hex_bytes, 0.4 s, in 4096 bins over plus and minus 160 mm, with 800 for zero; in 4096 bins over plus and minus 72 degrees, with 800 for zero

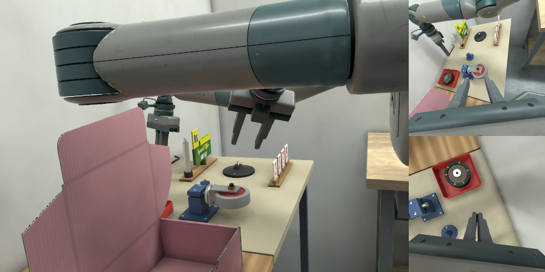R -178 388 1203, -17 98 -13, -60 0 80, 6. L 79 239 882, -19 75 64, 96 27 -2, 44. Base. Camera 494, -2 24 97, 100 8 0

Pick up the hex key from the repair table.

8507656D284678E7F1FFF7FD7FC800800800800A77800800800
